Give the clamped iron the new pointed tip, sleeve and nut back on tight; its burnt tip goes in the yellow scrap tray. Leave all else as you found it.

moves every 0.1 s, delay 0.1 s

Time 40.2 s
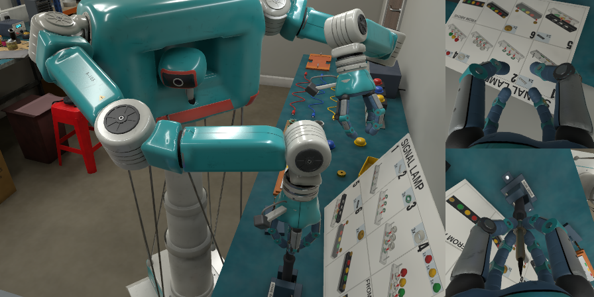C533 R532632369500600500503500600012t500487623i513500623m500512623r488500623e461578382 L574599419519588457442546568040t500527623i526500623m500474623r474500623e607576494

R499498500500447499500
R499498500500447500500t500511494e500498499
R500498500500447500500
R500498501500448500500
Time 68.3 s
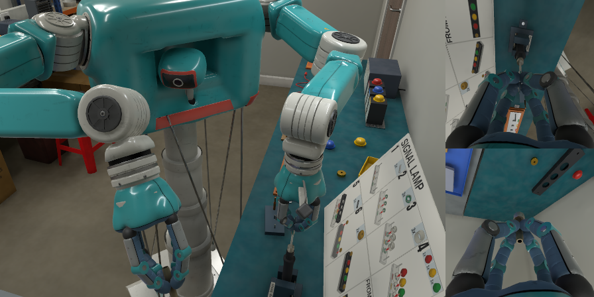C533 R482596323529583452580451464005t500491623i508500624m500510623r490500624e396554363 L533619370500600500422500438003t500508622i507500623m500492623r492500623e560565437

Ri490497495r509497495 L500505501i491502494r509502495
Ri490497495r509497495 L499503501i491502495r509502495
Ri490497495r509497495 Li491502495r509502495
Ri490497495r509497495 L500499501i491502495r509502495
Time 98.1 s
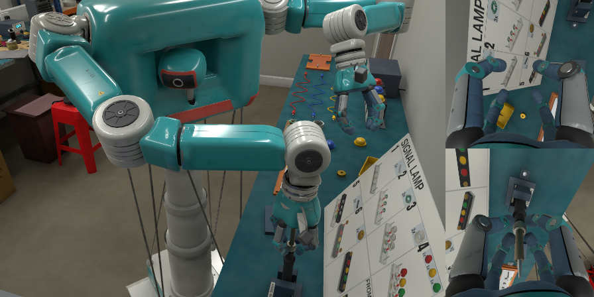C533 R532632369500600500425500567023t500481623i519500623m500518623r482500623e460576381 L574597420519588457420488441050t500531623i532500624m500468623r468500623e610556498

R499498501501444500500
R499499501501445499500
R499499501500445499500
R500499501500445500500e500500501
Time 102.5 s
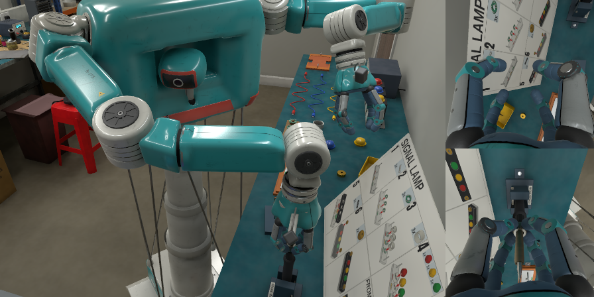C533 R532632369500600500463500593011t500488622i512500622m500513623r488500623e460576381 L574597420519589458420488441050t500531623i532500624m500468623r468500623e610556498

R500497501499555501500
R500497501499555501500
R500497501500555500500
R500497501500555500500
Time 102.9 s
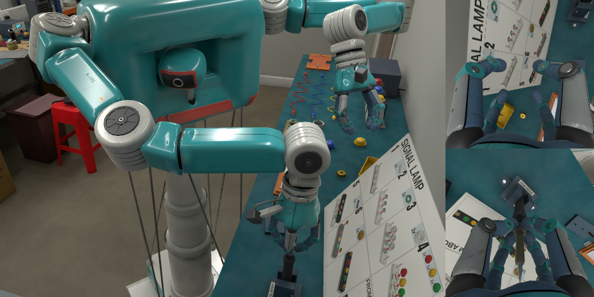C533 R531632369500600500543500590011t500488622i512500622m500513623r488500623e461579382 L574597420519589457420488441050t500531623i532500624m500468623r468500623e610556498

R500497501500556500500
R500497500499552500500
R500497500499532500500
R500497500500511500500
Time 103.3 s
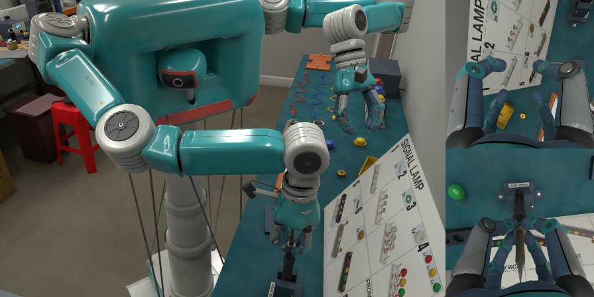C533 R531633369500600500595500532011t500488622i512500623m500513623r488500623e461581383 L574597420519588457420488441050t500531623i532500624m500468623r468500623e610556498

hold
hold
Rt500507496i489500494m500489494r512500494
R500497500500497500500t500499500i499500500m500499500r501500500
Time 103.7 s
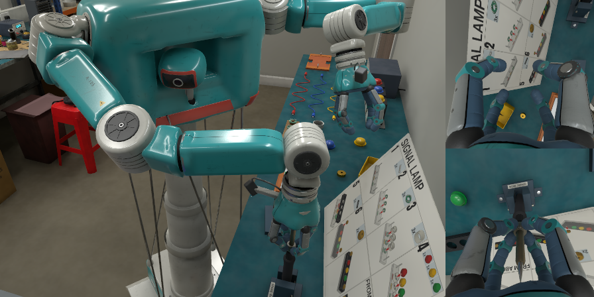C533 R531633369500600500595500531011t500488622i512500623m500513623r488500623e461581383 L574597420519588457420488441050t500531623i532500624m500468623r468500623e610556498

R500497501500494500500t500499500i501500500m500501500r499500500
R500498501500488500500t500498500i502500500m500503500r497500500
R499498501500472500500t500497499i503500499m500504499r497500499e499501500
R499498501500456500500i503500499r497500499
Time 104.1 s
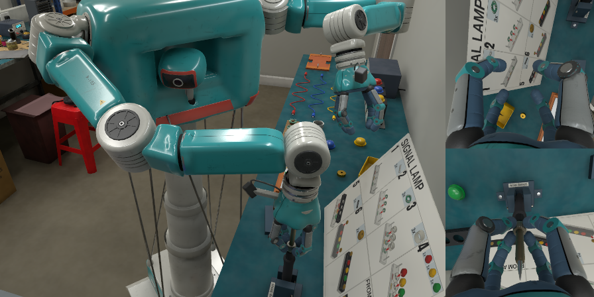C533 R532632369500600500590500545017t500485623i515500623m500515623r485500623e461581383 L574597420519588457420488441050t500531623i532500624m500468623r468500623e610556498

R499499501500448500500t500498500
R499499500500446499500i502500500m500502500r497500500
R499499501500446499500t500498501i502500501m500502501
R500499501500446500500
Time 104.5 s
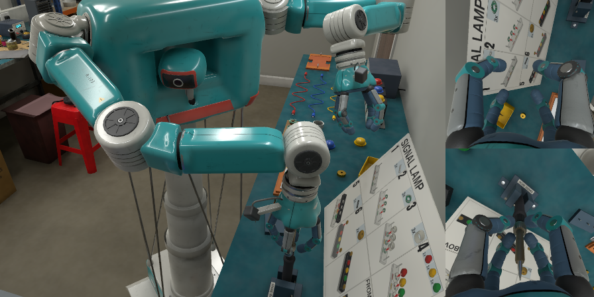C533 R531632369500600500533500594022t500482623i518500622m500518622r482500623e460579382 L574597420519588457420488441050t500531623i532500624m500468623r468500623e610556498

R500499501500446500500
R500498501500447500500
R499498501500446500500
R499499500500446500500
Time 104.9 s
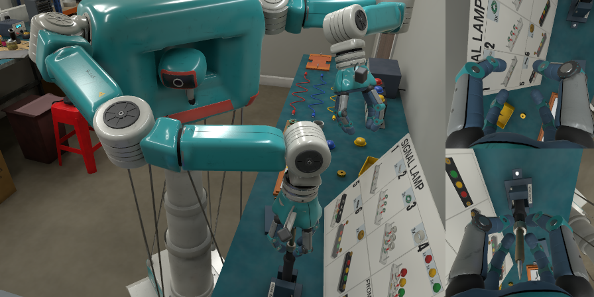C533 R532632369500600499454500589024t500481623i519500623m500519623r481500623e460577381 L574597420519588457420488441050t500531623i532500624m500468623r468500623e610556498

R499499500501447499500
R499498501501447500500e499499500
R500498501500446500500
R500499501500446500500
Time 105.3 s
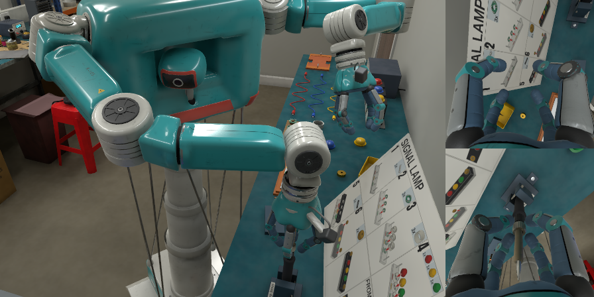C533 R532632369500600500402500518025t500481623i519500623m500519623r481500623e460575380 L574597420519588457420488441050t500531623i532500624m500468623r468500623e610556498

R499499501500446499500
R499499501501446499500
R499498501500446500500
R500498501500447500500
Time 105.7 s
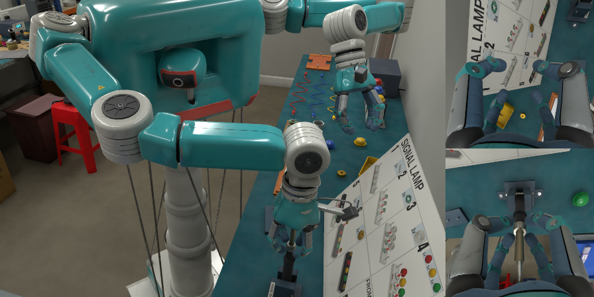C533 R531632369500600500413500450025t500481623i519500623m500519623r481500623e460573380 L574597420519589457420488441050t500531623i532500624m500468623r468500623e610556498

R500498501500447500500
R499499500501446500500
R499499500501446499500
R500499501500446499500e499500499
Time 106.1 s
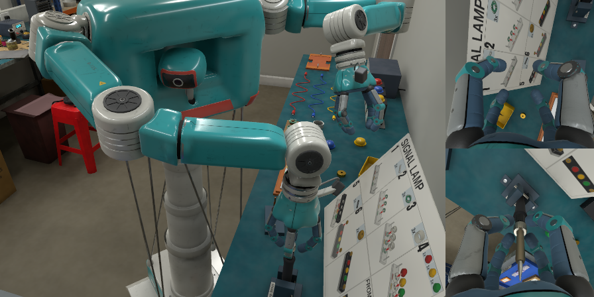C533 R531632369500600500476500403025t500481623i519500623m500519623r481500623e461571380 L574597420519588457420488441050t500531623i532500624m500468623r468500623e610556498

R500498501500446500500
R500498501500450500500
R500498501500469500500
R499499501500489500500
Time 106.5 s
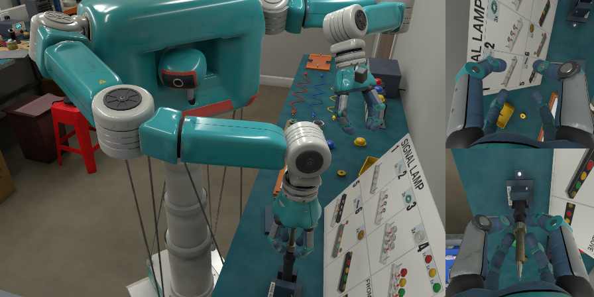C533 R532632369500600500549500413025t500481623i519500623m500519623r481500623e461571379 L574597420519588457420488441050t500531623i532500624m500468623r468500623e610556498

hold
hold
Rt500504500i495500500m500496500r503500500
Rt500505500m500495500r504500500
Rt500505500i494500500m500495500
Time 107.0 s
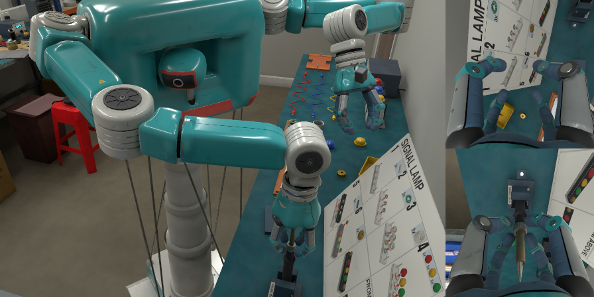C533 R532632369500600500552500415021t500483623i517500624m500518623r482500623e461570379 L574597420519588457420488441050t500531623i532500624m500468623r468500623e610556498

Rt500505500i495500500m500495500r504500500
R500498500500501500500m500495500r504500501
R500498500500502500500t500499500i499500499m500499499r504500500
R499499501500508500500t500506497i490500495m500491495r507500496
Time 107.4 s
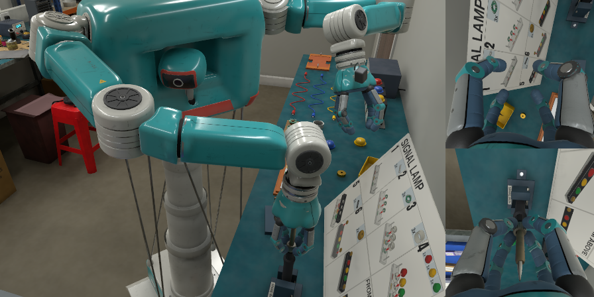C533 R532632369500600500551500414015t500486624i514500624m500514624r485500624e461570379 L574597420519588457420488441050t500531623i532500624m500468623r468500623e610556498

R499499501500517500500t500515491i479500487m500480487r518500488
R500498501500532500500i478500487m500479488r519500488
R500498500499545500500t500513493i480500489m500481489r517500490
R499498500499550500500t500513493i480500488m500481489e499506501
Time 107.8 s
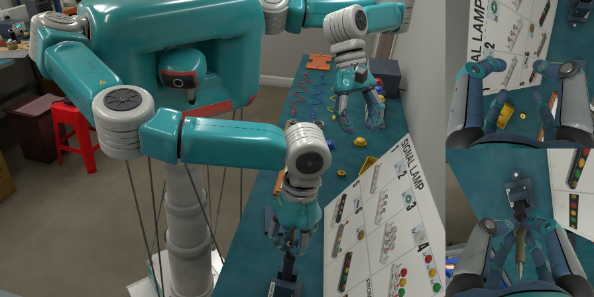C533 R532632369500600500517500402012t500488623i512500623m500513623r487500622e461571379 L574597420519589457420488441050t500531623i532500624m500468623r468500623e610556498

R499498501500552500500m500481489r518500490
R499498501500552500500r517500490
R499498501499552501500
R499498501499552501500
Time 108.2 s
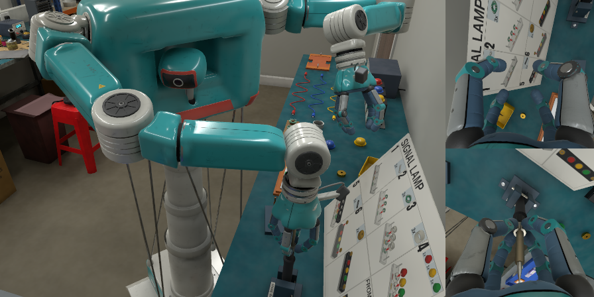C533 R532632369500600500443500418012t500488623i512500623m500513623r487500622e460573380 L574597420519589457420488441050t500531623i532500624m500468623r468500623e610556498

R499498501500552500500t500514492i479500487m500480489r518500489
R499498501500551500500t500515491i478500486m500479488r519500488
R499498501500551500500
R499498501499552500500
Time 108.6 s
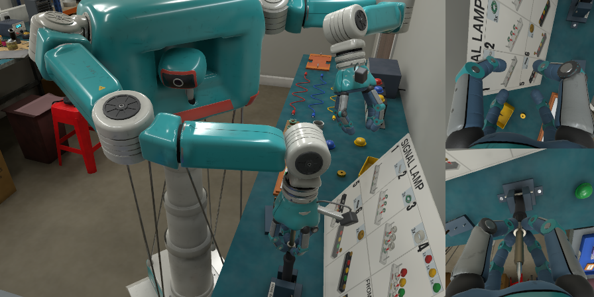C533 R532633369500600500402500481011t500488623i512500623m500513623r487500622e460574380 L574597420519589457420488441050t500531623i532500624m500468623r468500623e610556498

R499498501499552500500
R500498501500552500500e501506502
R500497501500552500500t500513493i481500489m500482490r516500490
R500497501500552501500
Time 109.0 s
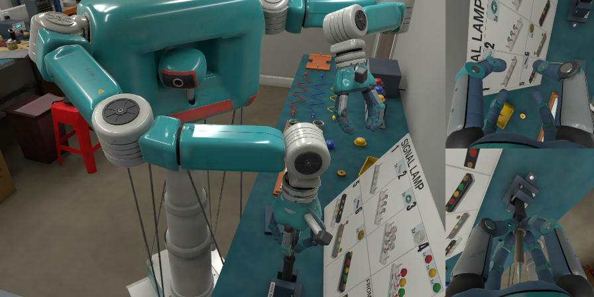C533 R532633369500600500417500556011t500488623i512500623m500513623r487500622e460575380 L574597420519589457420488441050t500531623i532500624m500468623r468500623e610556498

R500498501500552501500
R500498501499551500500
R500497501499551500500
R500497501500552500500t500514492i478499487m500479488r518499489e500507503
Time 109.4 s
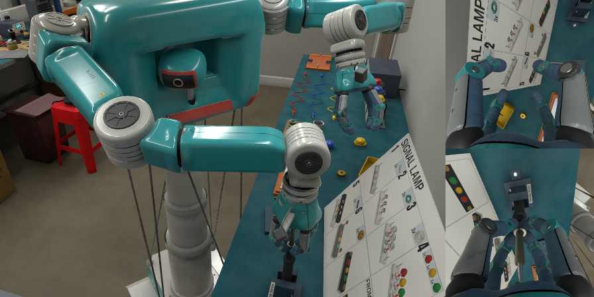C533 R532633369500600500480500598012t500488623i512500623m500513623r487500622e461577381 L574597420519588457420488441050t500531623i532500624m500468623r468500623e610556498

R500498501500552500500t500515491i477499486m500478486r520499488
R500498501499552500500t500515491i476500485m500476485r521500487
R500498501499552500500t500516490i475500484m501476484
R500497501500552500500
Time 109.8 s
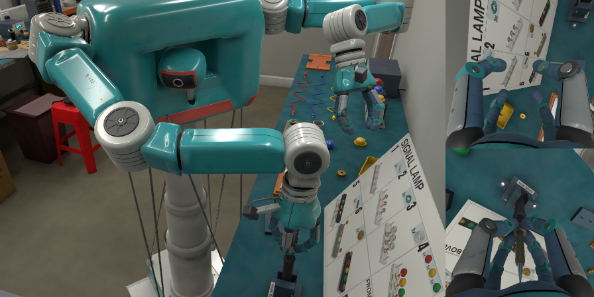C533 R531633369500600500563500578011t500488623i512500623m500513623r487500622e461580382 L574597420519588457420488441050t500531623i532500624m500468623r468500623e610556498

R500498501500548500500
R501498501500531500500
Rt500516490i475500483m501475484r522500486
Rt500517490m501475484
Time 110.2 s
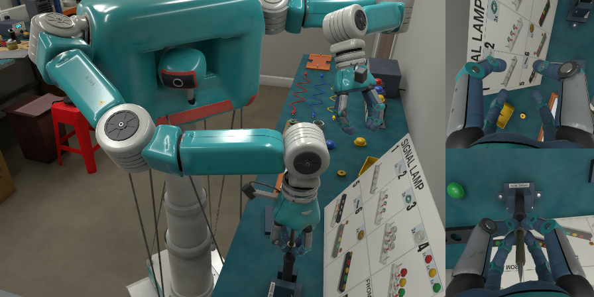C533 R531633369500600500591500542011t500488622i512500623m500513623r487500622e461581383 L574597420519588457420488441050t500531623i532500624m500468623r468500623e610556498

Rm501475484
Rt500513493i480500488m501481489r517500490
Rt500505498i493500497m500493497r506500497
Rt500499500i501500500m500501500r499500500
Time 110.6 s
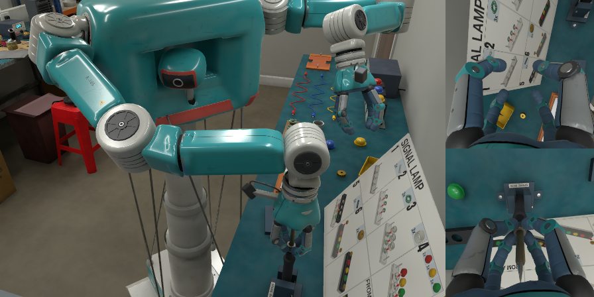C533 R531633369500600500591500542011t500488623i512500623m500513623r487500622e461581383 L574597420519588457420488441050t500531623i532500624m500468623r468500623e610556498

Rt500498500i502500500m500502500r498500500
Rt500497499i503500499m500503500r497500500
Rt500497499i503500499m500504500r496500500
Rt500494500i507500500m500506500r494500501
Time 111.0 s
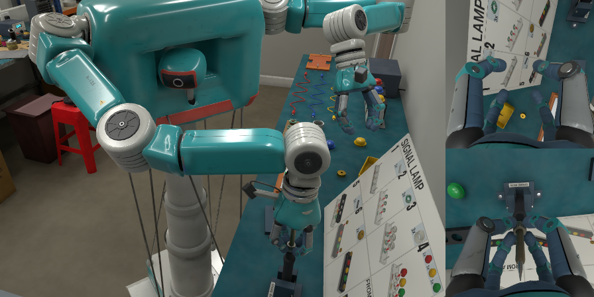C533 R532632369500600500591500542017t500485623i516500623m500515623r485500622e461581383 L574597420519588457420488441050t500531623i532500624m500468623r468500623e610556498

Ri505500500r496500501
Rt500497500m500503500r497500501
R499497501t500496500i504500500m500504500r496500500
R499487501t500489500i511500500m500512500r488500500
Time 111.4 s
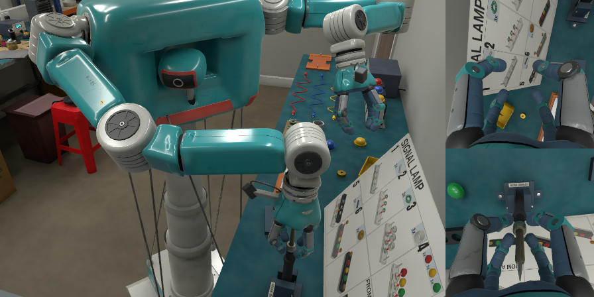C533 R532632369500600500591500542027t500479623i521500623m500520623r480500623e461581383 L574597420519588457420488441050t500531623i532500624m500468623r468500623e610556498

R499475500500499500500t500481500i519500500m500519500r480500500
R499465500500497500500t500483500i518500500m500518500r481500500
R499459500499495500500t500489500
R499455500499492500500r494500500
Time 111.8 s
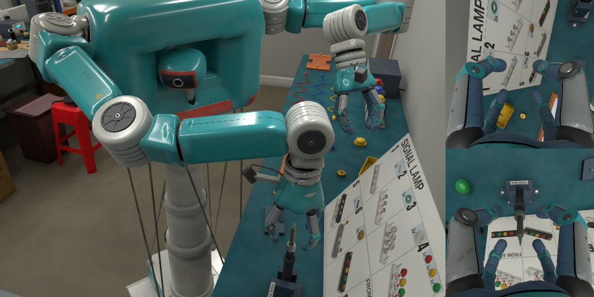C533 R531621369500600500590500545063t500461623i538500623m500538623r462500623e461577381 L574597420519588457420488441050t500531623i532500624m500468623r468500623e610556498

R497453499499489499500e499479494
R488458491496488498500e488484488
R480468484494487496500e474482479
R473480478491487495500e462482474
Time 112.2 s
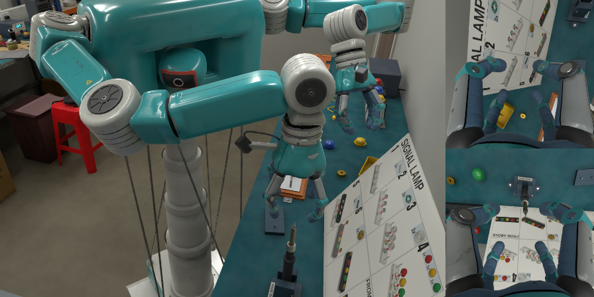C533 R529603366503600496581500559069t500458623i541500623m500541623r459500623e459568378 L574597420519588457420488441050t500531623i532500624m500468623r468500623e610556498

R470489475489488494500e456491476
R468493474489489494500
R468494473489489495500
R469494473488489495500
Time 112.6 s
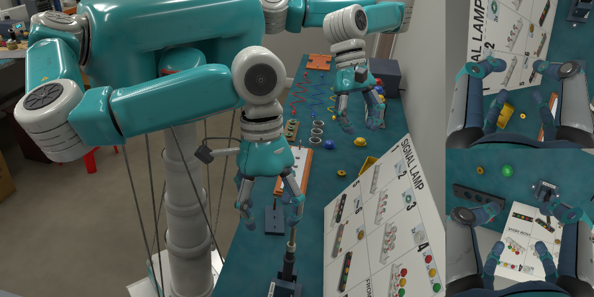C533 R516598354513597481569504572069t500458623i541500623m500541623r459500623e441563367 L574597420519589457420488441050t500531623i532500624m500468623r468500623e610556498

R469493473488489495500
R469493473488489496500
R469494474487490496500
R471494475488491496500
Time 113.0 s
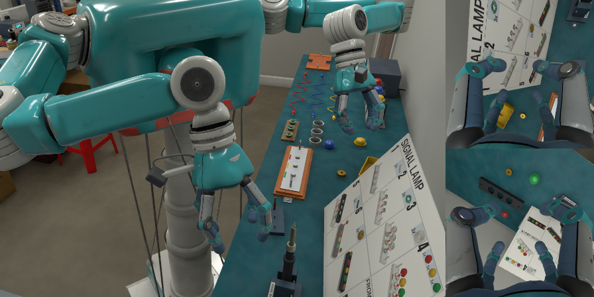C533 R503596341524591467557515581069t500458623i541500623m500541623r459500623e422564362 L574597420519589457420488441050t500531623i532500624m500468623r468500623e610556498

R473494478489492497500
R479495483491494499500
R486496489493496499500
R493497494
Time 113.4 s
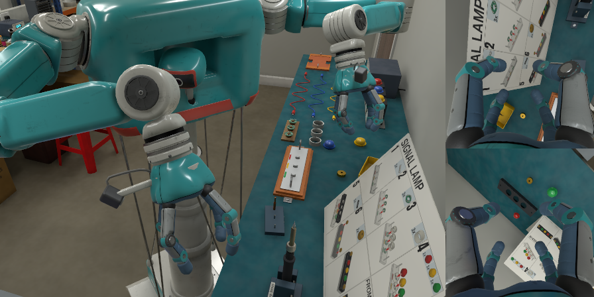C533 R492594332532584455548526584069t500458623i541500623m500541623r459500623e405564362 L574597420519588457420488441050t500531623i532500624m500468623r468500623e610556498

R498499499499499500500
hold
hold
hold
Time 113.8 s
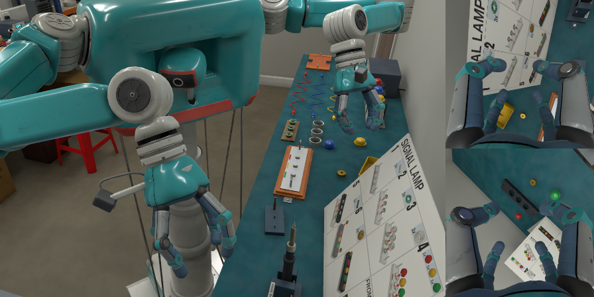C533 R492594331533583455547527584069t500458623i541500623m500541623r459500623e404564362 L574597420519588457420488441050t500531623i532500624m500468623r468500623e610556498

hold
hold
hold
hold
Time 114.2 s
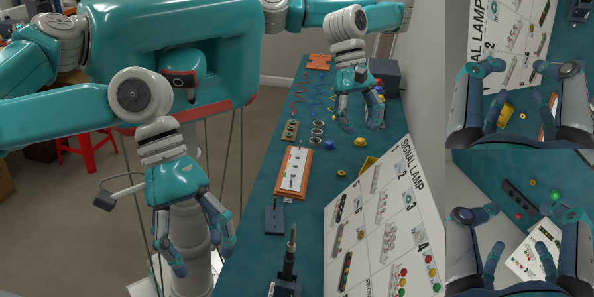C533 R492594331532583455547527584069t500458623i541500623m500541623r459500623e404564362 L574597420519588457420488441050t500531623i532500624m500468623r468500623e610556498

hold
hold
hold
hold
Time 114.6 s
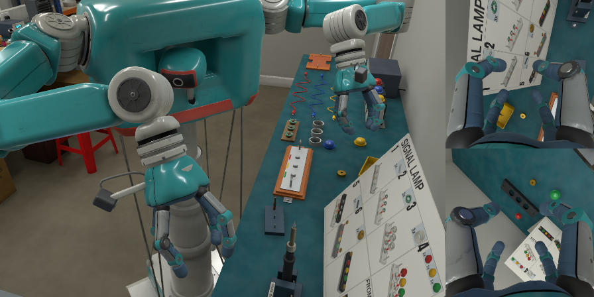C533 R492594331532583455547527584069t500458623i541500623m500541623r459500623e404564362 L574597420519588457420488441050t500531623i532500624m500468623r468500623e610556498

done
